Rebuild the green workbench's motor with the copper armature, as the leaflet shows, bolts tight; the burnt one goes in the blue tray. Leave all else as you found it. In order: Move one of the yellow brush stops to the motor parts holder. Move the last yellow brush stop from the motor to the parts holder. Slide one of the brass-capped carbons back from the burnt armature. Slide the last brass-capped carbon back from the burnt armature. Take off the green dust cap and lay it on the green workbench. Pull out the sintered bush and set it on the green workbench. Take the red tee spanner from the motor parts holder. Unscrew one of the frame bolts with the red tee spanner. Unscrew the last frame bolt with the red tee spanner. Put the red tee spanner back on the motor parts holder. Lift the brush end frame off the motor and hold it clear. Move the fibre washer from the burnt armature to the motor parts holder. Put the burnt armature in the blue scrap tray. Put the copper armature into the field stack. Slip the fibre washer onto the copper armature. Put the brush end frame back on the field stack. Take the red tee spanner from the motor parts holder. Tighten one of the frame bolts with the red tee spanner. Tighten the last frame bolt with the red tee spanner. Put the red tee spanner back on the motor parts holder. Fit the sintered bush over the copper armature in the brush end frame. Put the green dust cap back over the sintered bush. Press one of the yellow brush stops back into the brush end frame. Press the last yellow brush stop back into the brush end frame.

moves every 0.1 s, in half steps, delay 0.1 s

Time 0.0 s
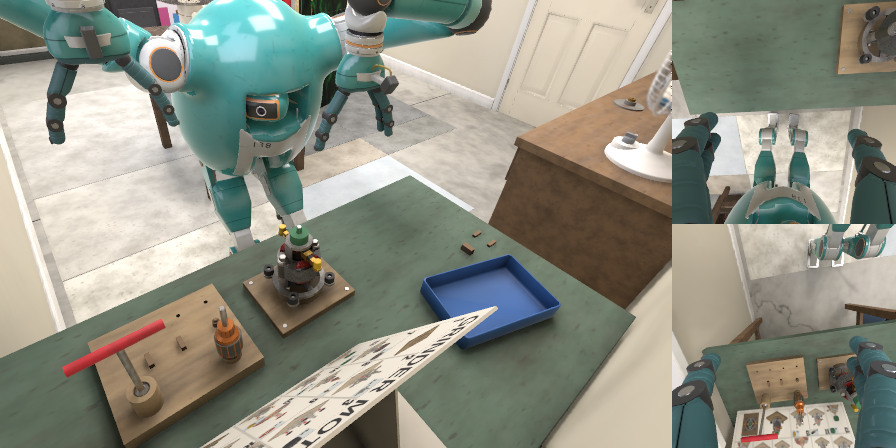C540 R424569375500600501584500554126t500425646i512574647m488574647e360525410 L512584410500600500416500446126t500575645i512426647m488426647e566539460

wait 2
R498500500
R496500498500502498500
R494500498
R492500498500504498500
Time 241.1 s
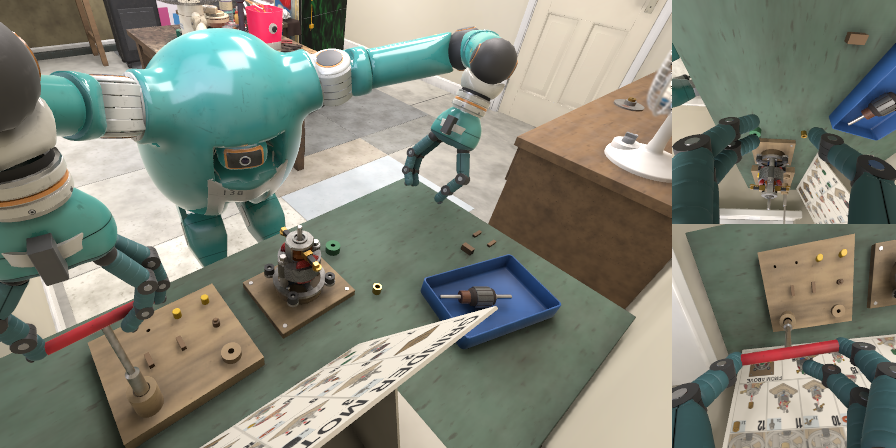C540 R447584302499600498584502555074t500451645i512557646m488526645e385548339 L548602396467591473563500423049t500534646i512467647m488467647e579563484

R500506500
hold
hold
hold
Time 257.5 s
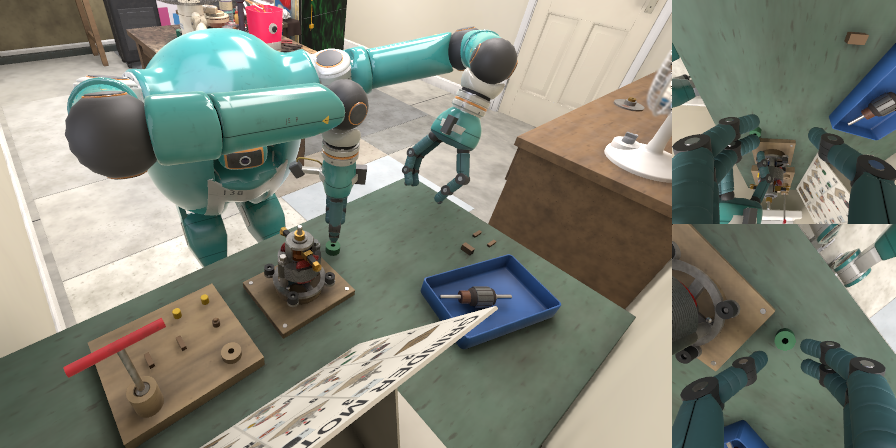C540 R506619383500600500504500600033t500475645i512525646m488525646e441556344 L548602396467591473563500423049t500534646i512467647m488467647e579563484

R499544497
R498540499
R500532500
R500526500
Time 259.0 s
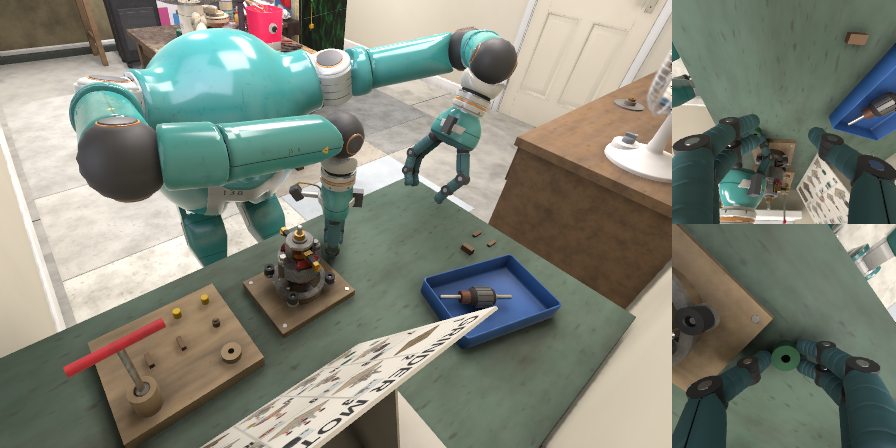C540 R505630383500600500504500600023t500479646i512520647m488519647e443563342 L548602396467591473563500423049t500534646i512467647m488467647e579563484

Rt500510496i500493497m500493497
Rt500520491i500486494m500485494
Rt500524489i500483493m500482493
Rt500519492i500487495m500486495
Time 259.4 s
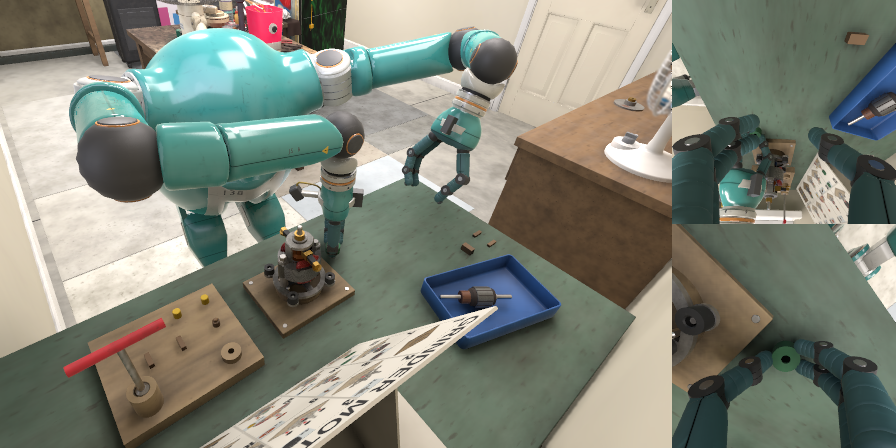C540 R505630383500600500504500600019t500482645i512518646m488518646e443563342 L548602396467591473563500423049t500534646i512467647m488467647e579563484

Rm500485495
hold
hold
R500482500
R499460497500502500500e494472504
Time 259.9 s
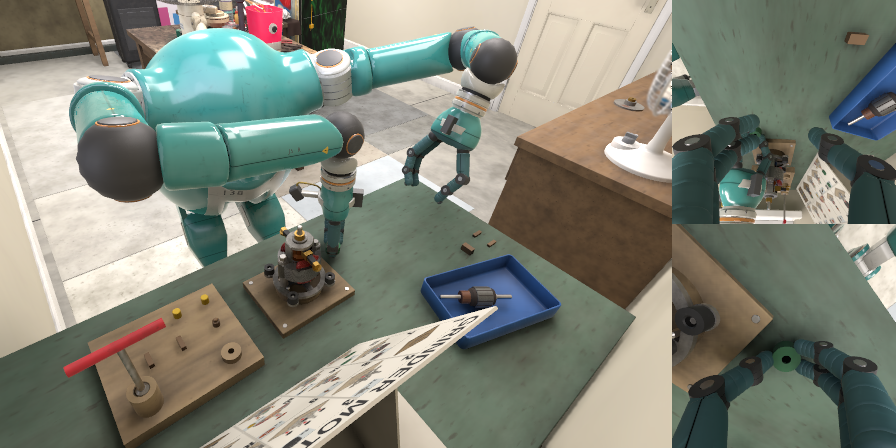C540 R505630383500600500504500600019t500482645i512518646m488518646e443563342 L548602396467591473563500423049t500534646i512467647m488467647e579563484

R496440488498510499500
R493426478500518500500
R487414468500526500500
R484406461500532500500e462452500
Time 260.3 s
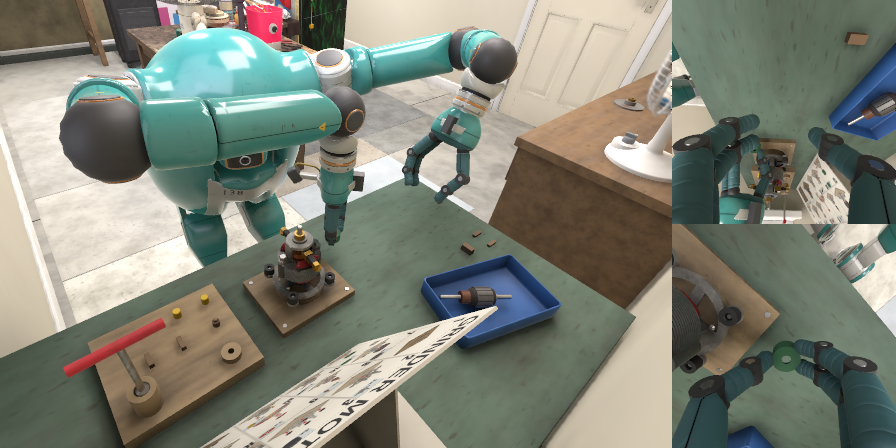C540 R504618380500600500511500599019t500482645i512518646m488518646e439556343 L548602396467591473563500423049t500534646i512467647m488467647e579563484

R483404456500536500500e463448504
R483408452500540500500e463454504
R478420440502548501500e460464501
R473434430502556501500
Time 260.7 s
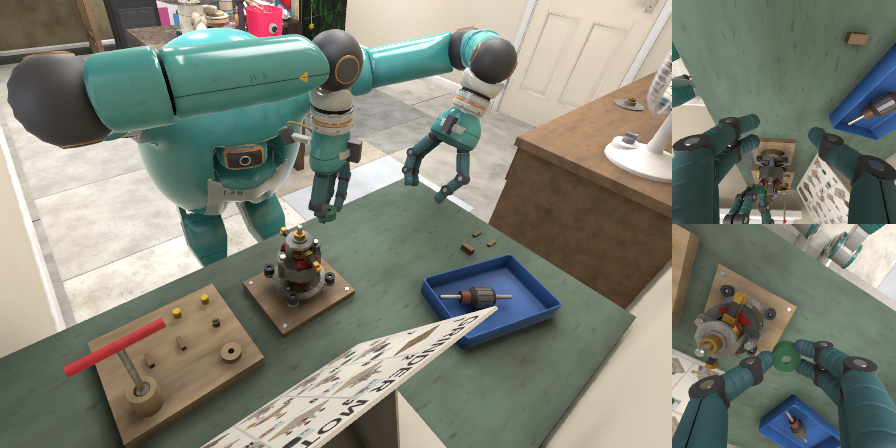C540 R501598371500600499538500593019t500482645i512518646m488518646e431546343 L548602396467591473563500423049t500534646i512467647m488467647e579563484

R472452432500556500500
R478472440500550500500
R484496454500538500500
R489514469499526502500
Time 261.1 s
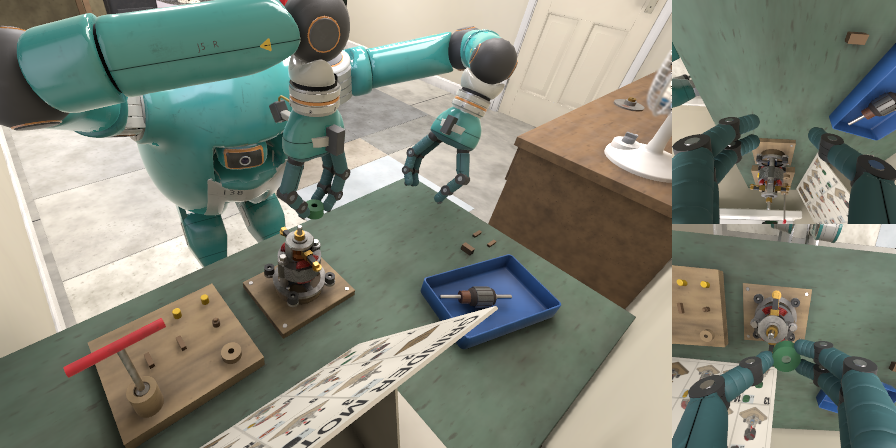C540 R495587356501600500571499570019t500482645i512518646m488518646e422542342 L548602396467591473563500423049t500534646i512467647m488467647e579563484

R495514484
R499504496498504499500
R500500500
hold
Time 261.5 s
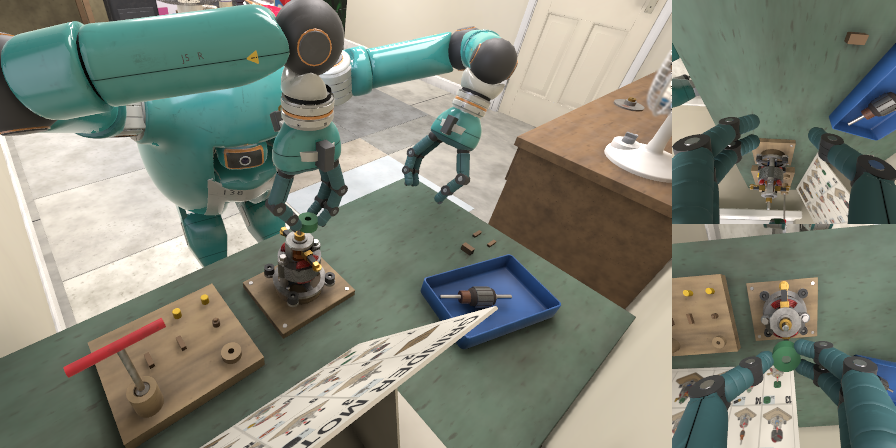C540 R494589352500600500579500561019t500482645i512518646m488518646e421543341 L548602396467591473563500423049t500534646i512467647m488467647e579563484

R499502502
R489508513500498500500
R481514525e484496499
R482518521
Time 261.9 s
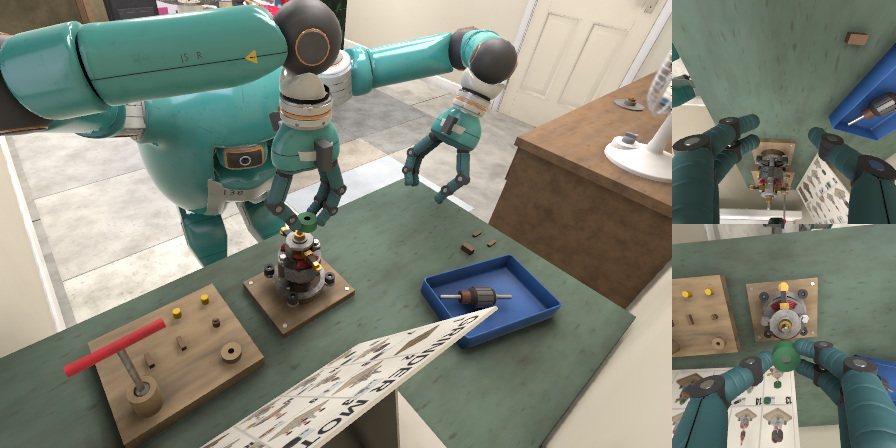C540 R493589353500600499579500561019t500482645i512518646m488518646e420543341 L548602396467591473563500423049t500534646i512467647m488467647e579563484

R489516513502500501500
R496514505
R500510500
R500506500
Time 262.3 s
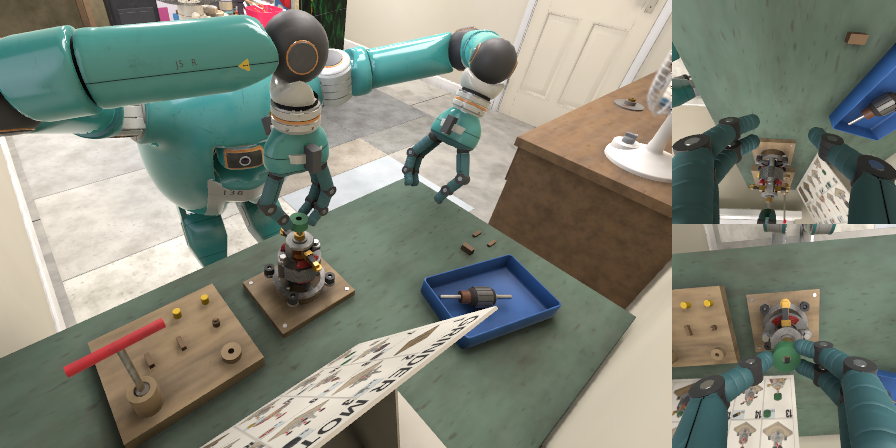C540 R490593356500600500579500561019t500482645i512518646m488518646e417543340 L548602396467591473563500423049t500534646i512467647m488467647e579563484

hold
hold
R502514501
R502526501
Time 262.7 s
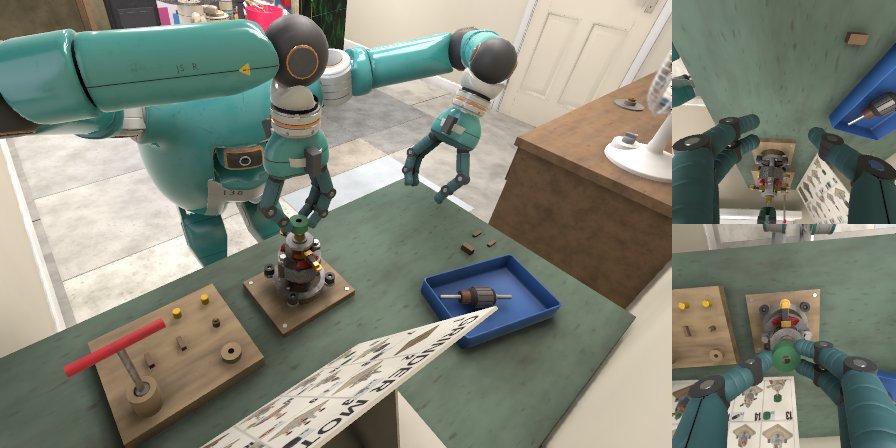C540 R490593356500600500579500561019t500482645i512518646m488518646e417543340 L548602396467591473563500423049t500534646i512467647m488467647e579563484

R501526498
R501520498
R500516500
R500516500
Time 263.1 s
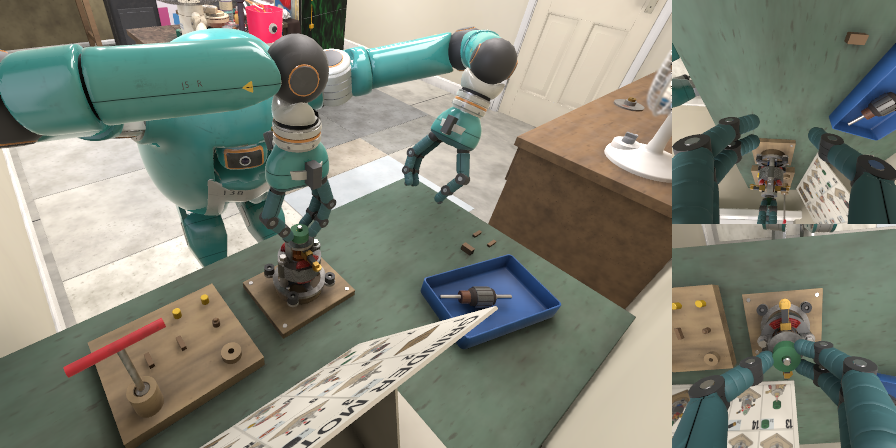C540 R491599356500600500579500561019t500482645i512518646m488518646e418546339 L548602396467591473563500423049t500534646i512467647m488467647e579563484

R500518500t500520491i500485495m500483493
R499518497t500522490i500483494m500480492
Rt500525488i500481493m500479491
hold
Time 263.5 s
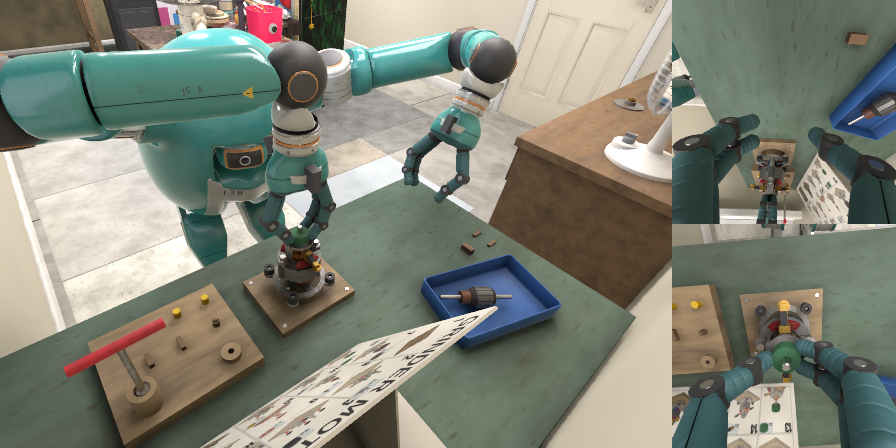C540 R491600357501600500579499561019t500482644i512518645m488518646e417547339 L547602396467591473563500423049t500534646i512467647m488467647e579563484

R499506497
R499498497
hold
hold
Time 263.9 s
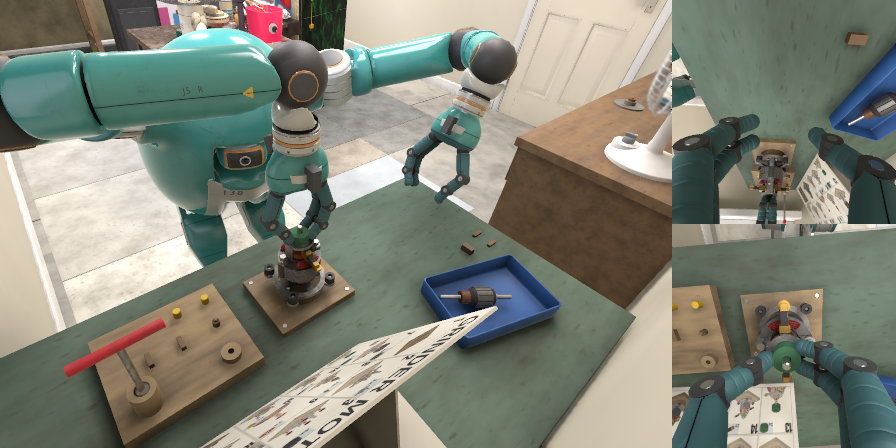C540 R491600357500600500579500561018t500482644i512518646m488518646e417547339 L548602396467591473563500423049t500534646i512467647m488467647e579563484

Rt500519492i500485495m500484494
Rt500506498i500495499m500494499
Rt500499500i500501500m500501500
Rt500498500i500502500m500502500
Rt500497500i500503500m500503500
R501500498t500497500
Ri500502500m500502500
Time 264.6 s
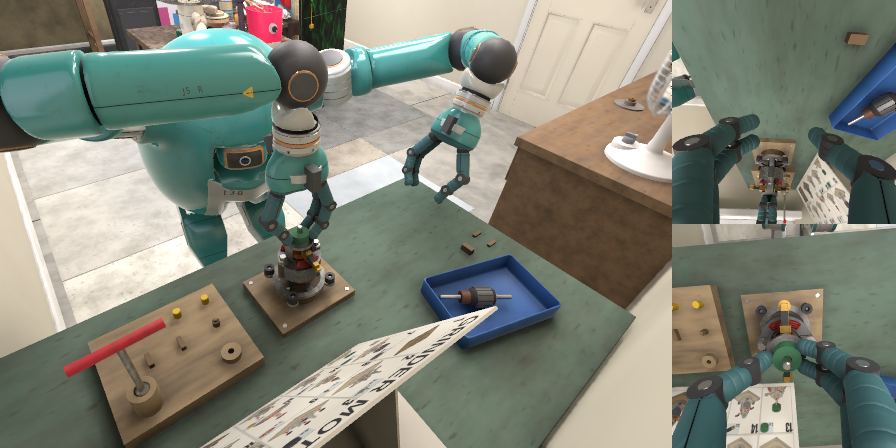C540 R490600357500600500579500561024t500480645i512521646m488521646e417547339 L548602396467591473563500423049t500534646i512467647m488467647e579563484

hold
R500498500
R500488500m500500499
R500476500e497482508
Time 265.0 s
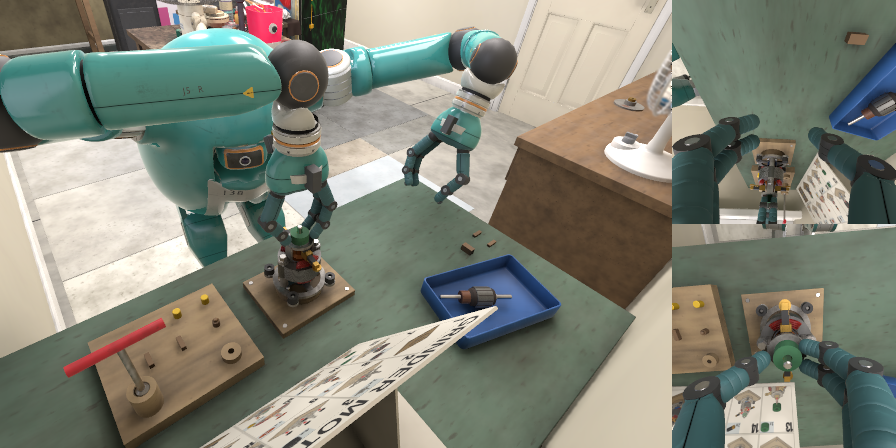C540 R490599356500600500579500561028t500478645i512523646m488523646e418547339 L548602396467591473563500423049t500534646i512467647m488467647e579563484

R500464500
R500460500t500498500m500501501
R508472494i500501500
R522486486t500498500m500501501
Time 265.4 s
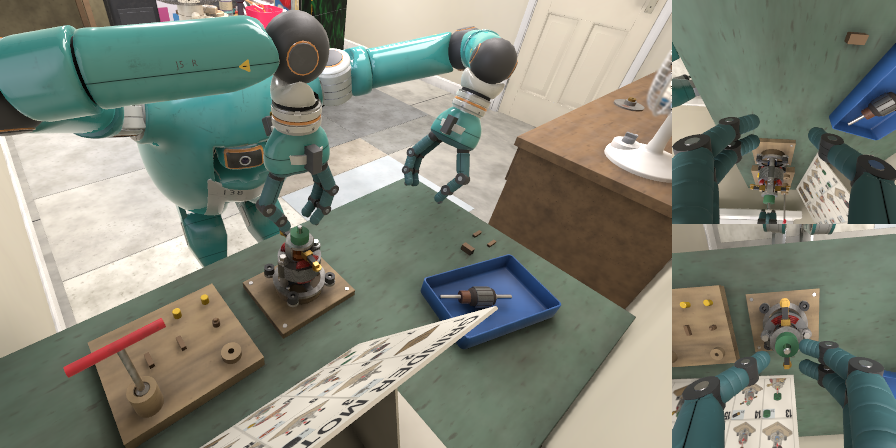C540 R491592356500600500579500561029t500477645i512523646m488523646e417543340 L548602396467591473563500423049t500534646i512467647m488467647e579563484

R538506475m500501500
R552524465t500499500
R550528464
R539522473
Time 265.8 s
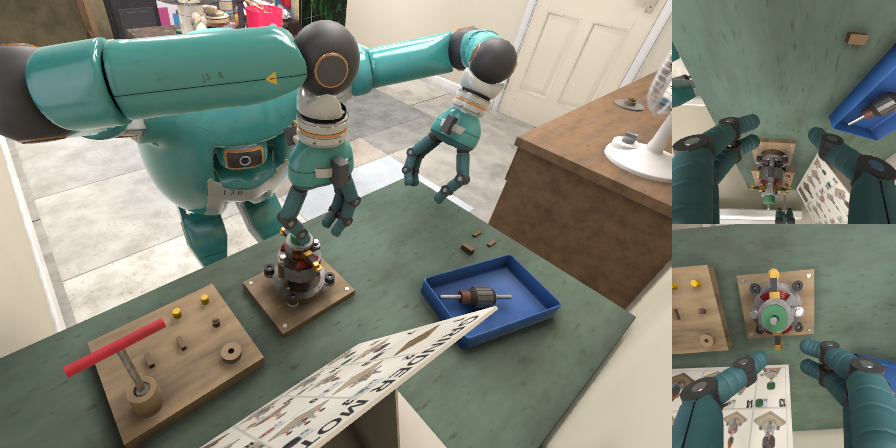C540 R500594350500600501579500561032t500475645i512524646m488524646e425545341 L548602396467591473563500423049t500534646i512467647m488467647e579563484

R520512486
R506504496
hold
hold
R501518498t500503500i500496500m500496500e498500499
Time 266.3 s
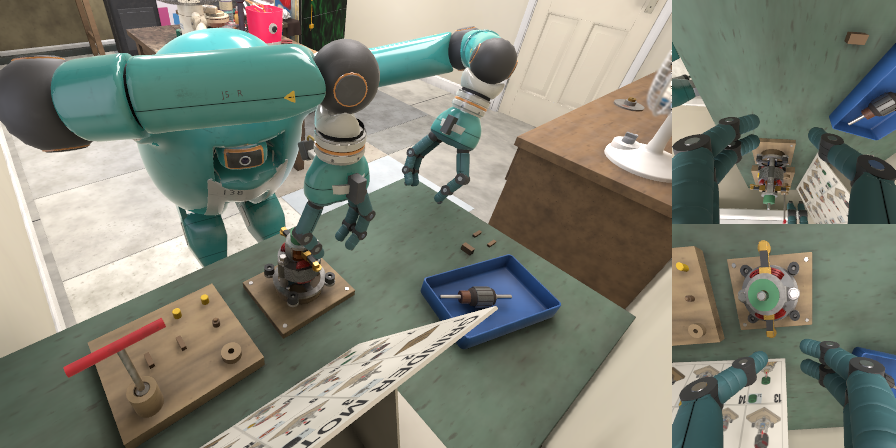C540 R503596347500600500579500561032t500475645i512524646m488524646e429547342 L548602396467591473563500423049t500534646i512467647m488467647e579563484

R503534499498498499500
R502538501t500503500i500496500
R499534502t500503500i500496500m500496500
R496520507t500503500m500496500
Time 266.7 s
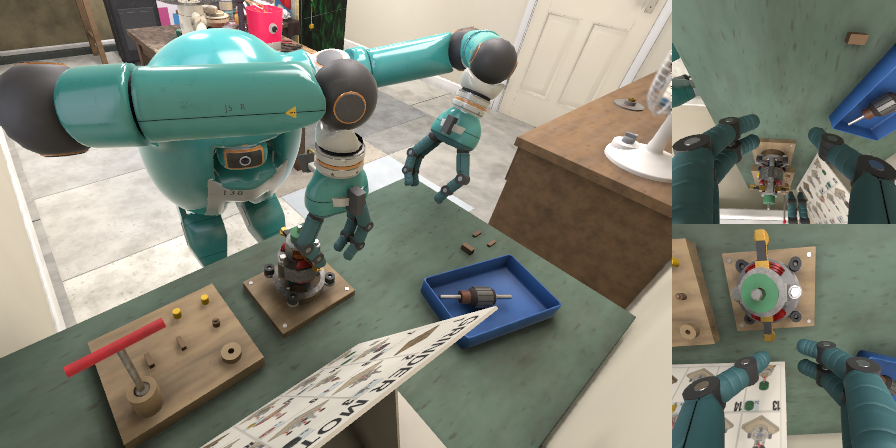C540 R504602347500600499578500562026t500478645i512521646m488521646e429549341 L548602396467591473563500423049t500534646i512467647m488467647e579563484

R490506511t500503501
R489500513t500502500i500498500
R492500512t500511496i500491497m500492497
R495500509t500504499i500497500m500498500
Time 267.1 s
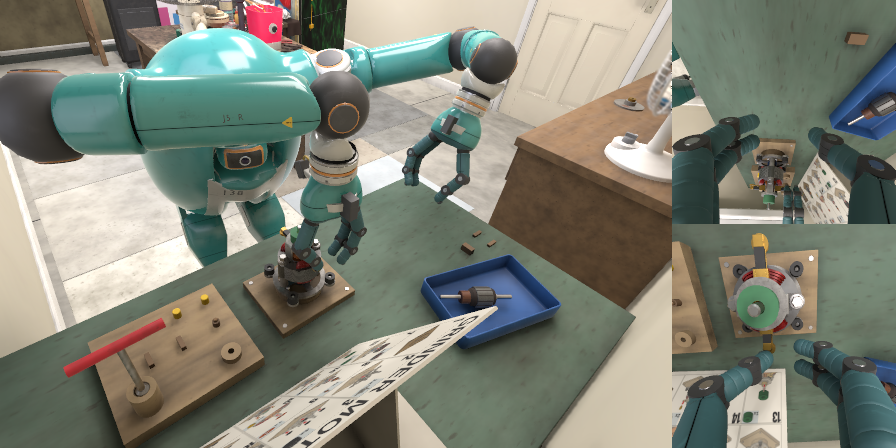C540 R502605349500600499579500562020t500481645i512518646m488517646e428550340 L548602396467591473563500423049t500534646i512467647m488467647e579563484

R497498503t500510497i500493498m500493498
R501484498t500495503i500504502m500503502
R504468495t500495502
R496452507
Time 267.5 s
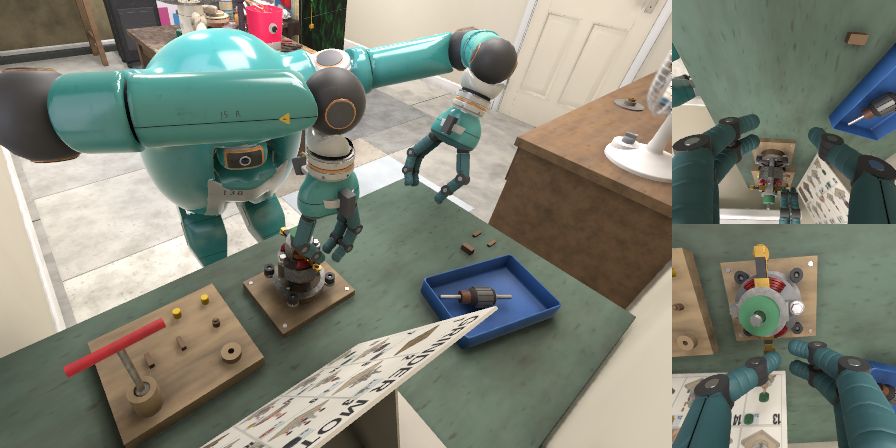C540 R501603350500600499579500562006t500489643i512512645m488512645e427549340 L548602396467591473563500423049t500534646i512467647m488467647e579563484

R483442524e488468511
R468446540e476464509
R457464553m500501500e469472504
R452496562e466484499
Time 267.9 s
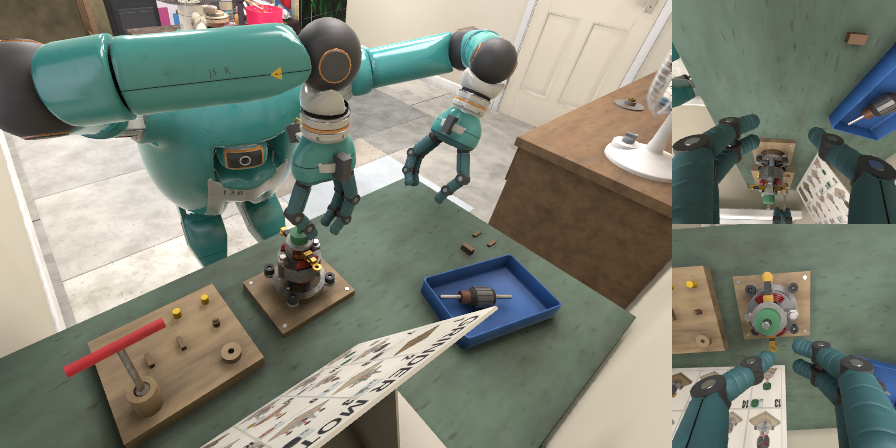C540 R498592355501600499579500562017t500482645i512516647m488516647e424543342 L548602396467591473563500423049t500534646i512467647m488467647e579563484

R451524564e468494495
R453542558
R461550548
R477552530502498501500
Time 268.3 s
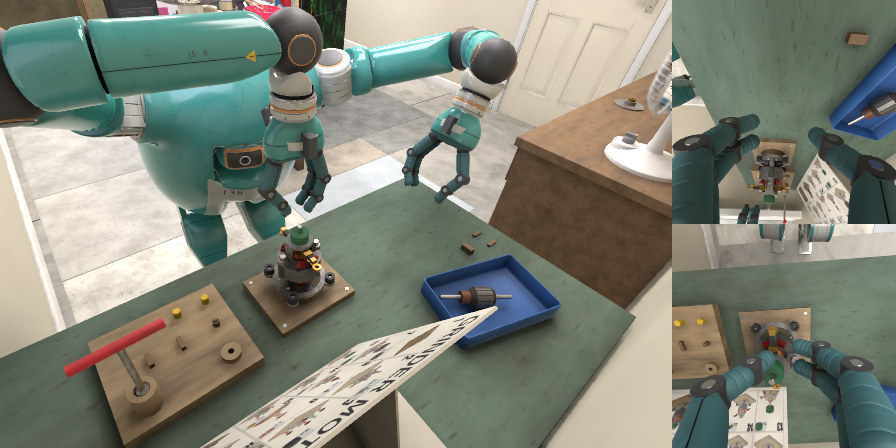C540 R487595368501600499579500562017t500482645i512517647m488517647e417541341 L548602396467591473563500423049t500534646i512467647m488467647e579563484

R492544510
R504528495502500501500
R510510489
R511502487
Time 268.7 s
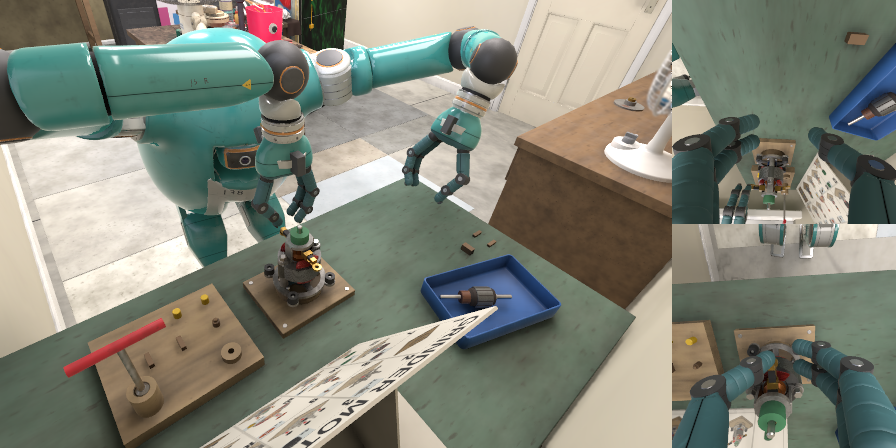C540 R485604371500600500578500562017t500482645i512517647m488517647e417545339 L548602396467591473563500423049t500534646i512467647m488467647e579563484

R511500487
R508500490
R504496495
R497482501
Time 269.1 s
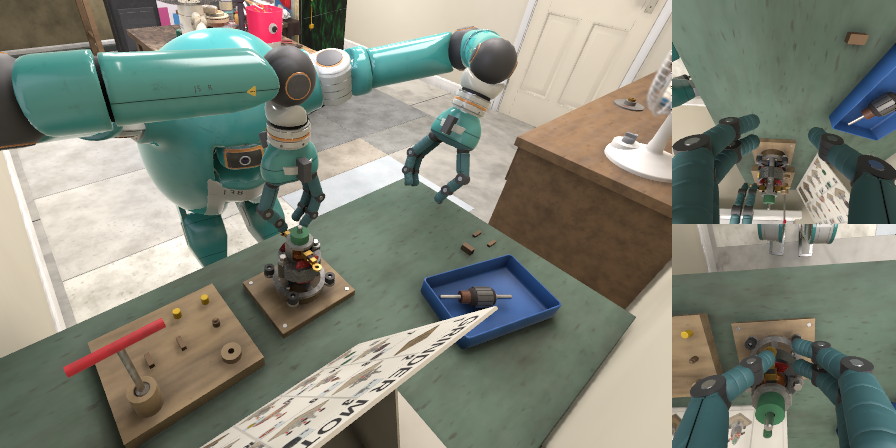C540 R487605369500600500578500562017t500482645i512517647m488517647e418546339 L548602396467591473563500423049t500534646i512467647m488467647e579563484

R492466506e490478509
R482460496
R471464480
R448482459501500498500
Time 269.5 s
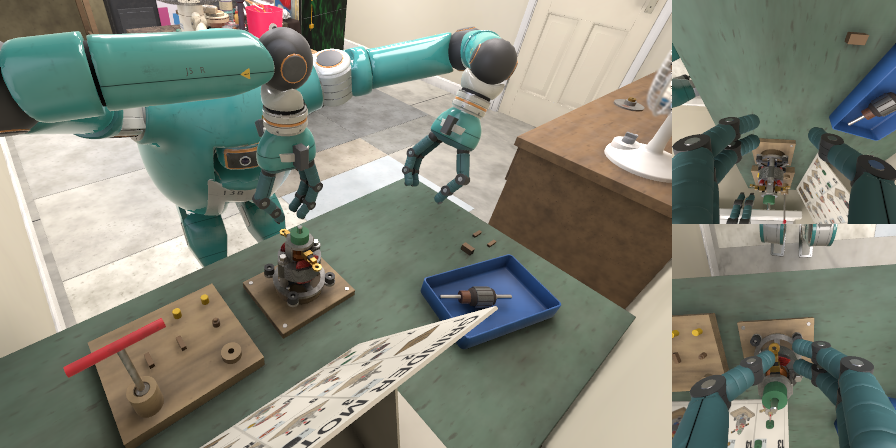C540 R485599369500600500578500562017t500482645i512517647m488517647e415543340 L548602396467591473563500423049t500534646i512467647m488467647e579563484

R431504443
R422534436503500499500e405528487
R424556436e406534491
R426568439e408538496
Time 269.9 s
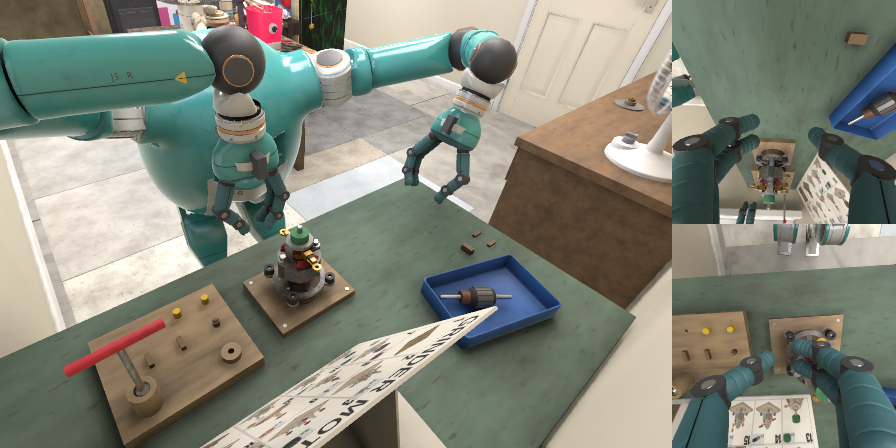C540 R471599357502600501578498562017t500482645i512517647m488517647e398546337 L548602396467591473563500423049t500534646i512467647m488467647e579563484

R431566443501500498500
R443552455
R460536469
R482518483
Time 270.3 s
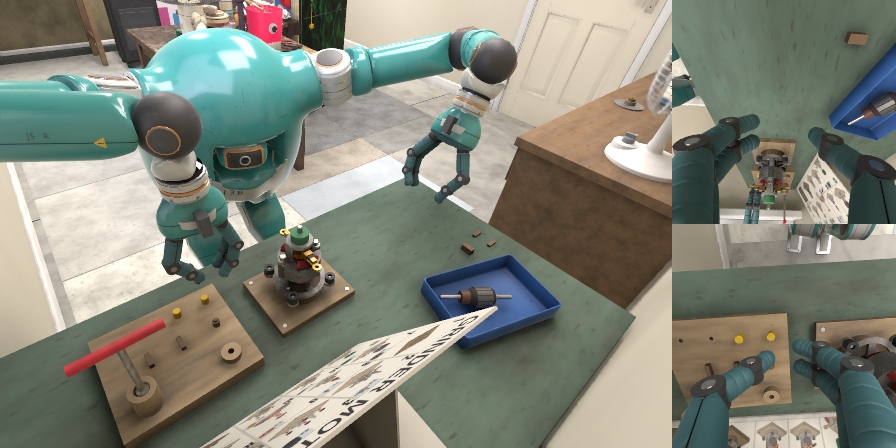C540 R457613346503600502578496562017t500482645i512517647m488517647e380554338 L547602396467591473563500423049t500534646i512467647m488467647e579563484

R496506494
R500500500
hold
R500502500
R502514501
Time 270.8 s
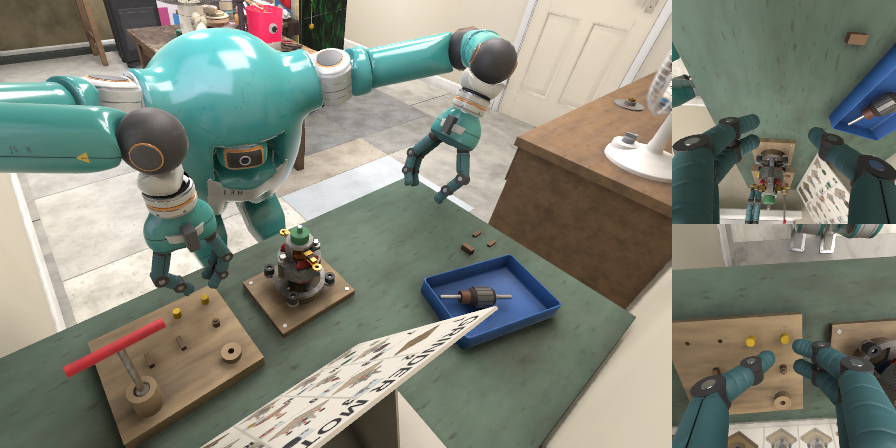C540 R454615343503600502578497562017t500482645i512517647m488517647e377556338 L548602396467591473563500423049t500534646i512467647m488467647e579563484

R503528499
R503534499
R500532500
R500528500
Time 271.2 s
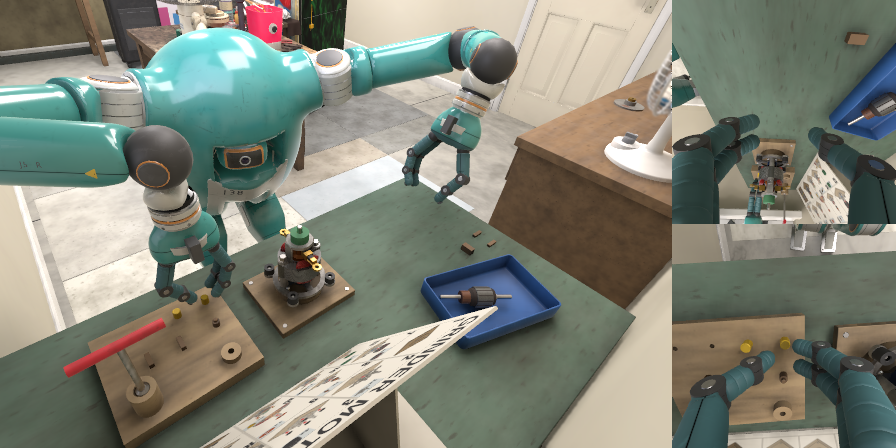C540 R454621343503600502578497562017t500482645i512517647m488517647e378557337 L548602396467591473563500423049t500534646i512467647m488467647e579563484

R500524500
R500514500
hold
hold
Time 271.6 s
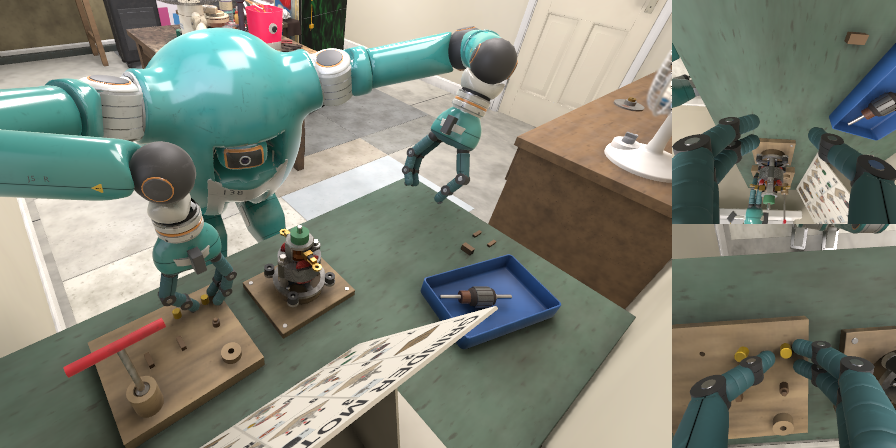C540 R454625343503600502578497562017t500482645i512517647m488517647e378559337 L548602396467591473563500423049t500534646i512467647m488467647e579563484

Rt500504500i500495500m500496500
Rm500495500
Rt500504500i500494500m500495500
Rt500504500i500494500m500495500
Rt500504500i500494500m500495500
